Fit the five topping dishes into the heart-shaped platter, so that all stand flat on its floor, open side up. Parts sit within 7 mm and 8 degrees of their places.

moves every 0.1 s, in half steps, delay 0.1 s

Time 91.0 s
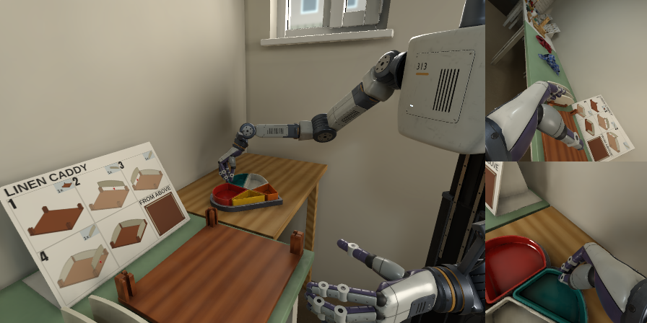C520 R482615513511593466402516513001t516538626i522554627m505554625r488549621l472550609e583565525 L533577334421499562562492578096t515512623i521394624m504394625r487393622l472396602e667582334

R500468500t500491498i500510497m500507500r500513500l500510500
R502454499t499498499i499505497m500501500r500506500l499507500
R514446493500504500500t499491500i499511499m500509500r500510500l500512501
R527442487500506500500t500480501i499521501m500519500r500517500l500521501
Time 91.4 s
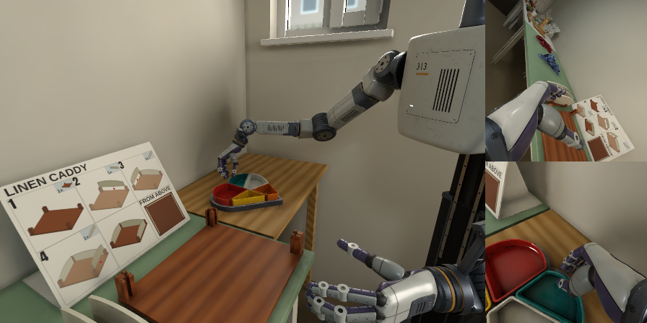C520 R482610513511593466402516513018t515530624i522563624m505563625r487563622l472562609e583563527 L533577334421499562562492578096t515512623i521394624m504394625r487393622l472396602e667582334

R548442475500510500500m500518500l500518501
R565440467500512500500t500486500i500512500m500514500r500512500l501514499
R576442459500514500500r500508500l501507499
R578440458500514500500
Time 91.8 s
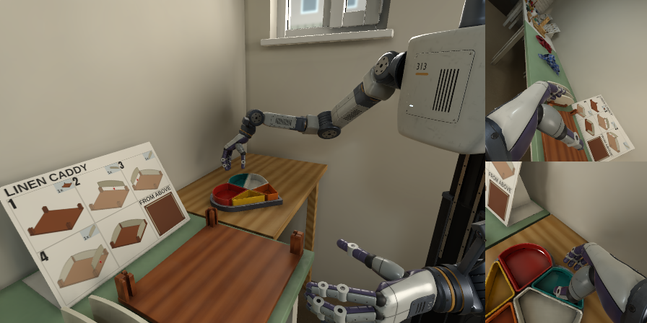C520 R490599508508594466403515519056t515511625i521583626m504581625r487579622l472582610e591563532 L533577334421499562562492578096t515512623i521394624m504394625r487393622l472396602e667582334

R580442457499514498500
R580442457499514498500
R575452461499514498500
R567460463499512498500
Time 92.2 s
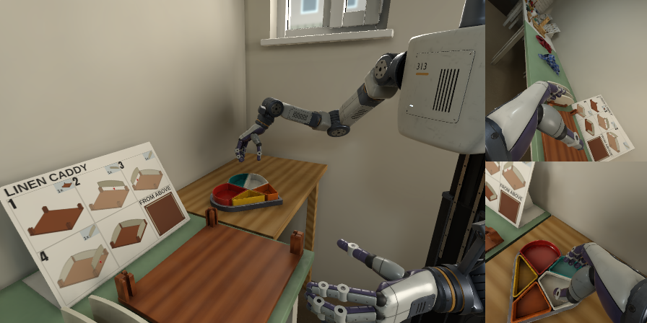C520 R508585499504594465406515530060t515509625i521584626m504584625r487585622l473587609e604562538 L533577334421499562562492578096t515512623i521394624m504394625r487393622l472396602e667582334

R550476474499510498500
R532488484499506498500
R514498493
R504500495
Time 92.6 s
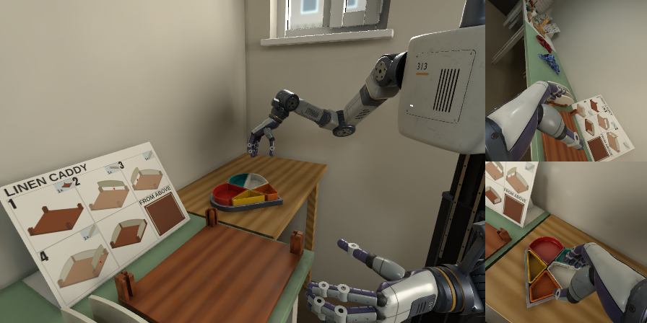C520 R516581495502594465408515536060t515509625i521584626m504584625r487585622l473587609e608563538 L533577334421499562562492578096t515512623i521394624m504394625r487393622l472396602e667582334

hold
hold
hold
hold
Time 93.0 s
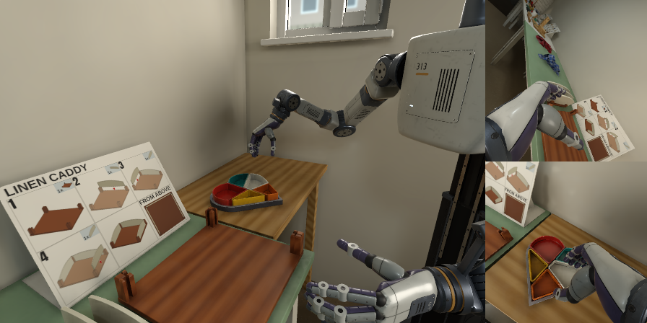C520 R517581494502593464408516536060t515509625i521584626m504584625r487585622l473587609e608563538 L533577334421499562562492578096t515512623i521394624m504394625r487393622l472396602e667582334

hold
hold
hold
hold
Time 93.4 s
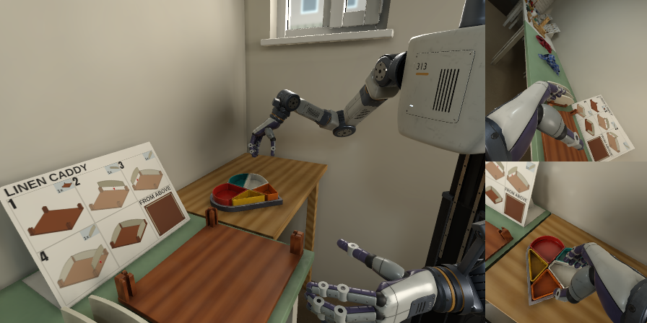C520 R517581494502593464408516536060t515509625i521584626m504584625r487585622l473587609e608563538 L533577334421499562562492578096t515512623i521394624m504394625r487393622l472396602e667582334

hold
hold
hold
hold
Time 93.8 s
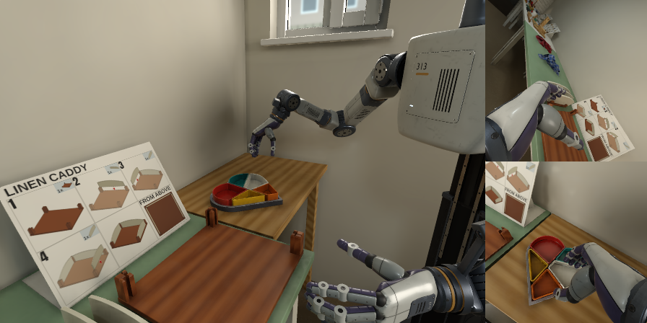C520 R517581494502593464408516536060t515509625i521584626m504584625r487585622l473587609e608563538 L533577334421499562562492578096t515512623i521394624m504394625r487393622l472396602e667582334

done
